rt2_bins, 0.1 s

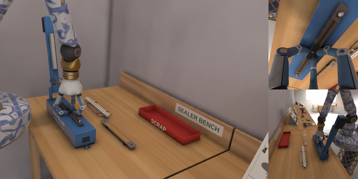R 377 15 62, 0 0 -100, 100 0 0, 21, tips 0 -20 132, 14 10 131, -15 10 131. Base. Camera 57 -813 490, 57 75 -33, 81 -57 9

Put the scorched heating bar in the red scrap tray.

0 128 128 129 128 128 128 246 128 128 128 127 129 127 129 128 128 128 128 128
